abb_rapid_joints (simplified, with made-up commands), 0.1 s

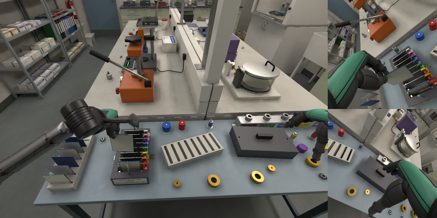R joints 43 115 -60 127 80 -34 27, 360 -425 276, 0 1 -100, 100 0 0, 96, tips 15 -12 123, 21 106 124, 4 106 125, -13 107 122, -28 104 102. L joints 31 46 -43 129 22 -91 55, 430 152 239, 6 6 -100, -100 -3 -6, 0, tips 15 -42 124, 24 -52 125, 6 -54 125, -10 -41 57, -22 -42 51. Torso joints 441. Base. Head -2 41. Camera 85 -4 649, 75 -3 -66, -4 -100 0
T_ROB_R: MoveAbsJ [43.3,114.7,-60.0,127.0,79.6,-33.7,27.3], v10, fine, tool0;
T_ROB_R: g_MoveTo 96.0;
T_ROB_R: Set_thumb [15.0,-12.1,123.1];
T_ROB_R: Set_index [21.1,105.7,124.2];
T_ROB_R: Set_middle [4.0,106.4,125.3];
T_ROB_R: Set_ring [-12.5,106.7,121.6];
T_ROB_R: Set_little [-28.1,104.4,102.2];
T_ROB_L: MoveAbsJ [31.0,46.1,-43.4,129.4,21.6,-90.7,55.0], v10, fine, tool0;
T_ROB_L: g_MoveTo 0.0;
T_ROB_L: Set_thumb [14.6,-41.6,123.8];
T_ROB_L: Set_index [24.2,-52.5,125.3];
T_ROB_L: Set_middle [6.0,-54.1,124.5];
T_ROB_L: Set_ring [-9.9,-41.2,56.5];
T_ROB_L: Set_little [-21.8,-41.7,50.9];
Set_torso [440.9];
Set_base [0.0,0.0,0.0];
Set_head [-2.1,41.0];

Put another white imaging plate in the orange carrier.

T_ROB_R: MoveAbsJ [43.3,114.7,-59.9,127.1,79.5,-33.8,27.4], v10, fine, tool0;
T_ROB_R: Set_thumb [14.9,-12.0,123.1];
T_ROB_R: Set_index [21.1,105.6,124.2];
T_ROB_R: Set_ring [-12.6,106.7,121.6];
T_ROB_L: MoveAbsJ [28.6,44.2,-47.0,128.4,16.3,-89.2,56.9], v300, fine, tool0;
T_ROB_L: Set_thumb [16.6,-60.6,116.8];
T_ROB_L: Set_index [21.5,-42.8,121.3];
T_ROB_L: Set_middle [5.4,-45.7,120.2];
T_ROB_L: Set_ring [-9.9,-43.2,55.5];
T_ROB_L: Set_little [-21.5,-41.9,50.6];
Set_base [0.0,0.1,0.0];
